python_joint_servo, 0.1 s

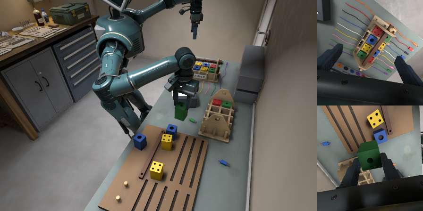R joints 70 85 -51 99 -88 109 130, 371 -490 1088, -1 1 -100, -89 46 1, 43. L joints 110 28 -87 88 -72 103 -118, 468 110 1163, 0 0 -100, 0 100 0, 110. Torso joints 424. Base. Camera 322 -1100 1599, -6 76 -65, 100 5 -3
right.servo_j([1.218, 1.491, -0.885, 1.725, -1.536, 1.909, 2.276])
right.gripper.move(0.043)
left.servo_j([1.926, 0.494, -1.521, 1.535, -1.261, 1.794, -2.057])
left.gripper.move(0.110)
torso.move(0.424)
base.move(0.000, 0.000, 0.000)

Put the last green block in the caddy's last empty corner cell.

right.servo_j([1.298, 1.303, -0.916, 1.624, -1.624, 1.964, 2.288])
right.gripper.move(0.033)
left.servo_j([1.925, 0.495, -1.521, 1.536, -1.261, 1.794, -2.056])
